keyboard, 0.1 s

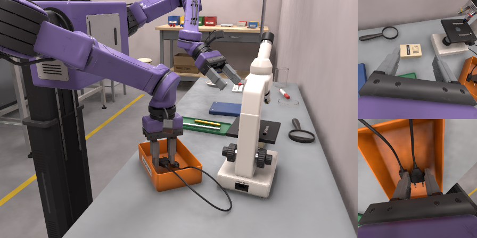R -40 393 711, 0 100 0, -93 0 -37, 33. L 164 242 950, 61 58 -54, -67 0 -75, 75. Base. Camera 1226, 0 36 93, 100 0 0

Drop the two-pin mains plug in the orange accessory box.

R> x33
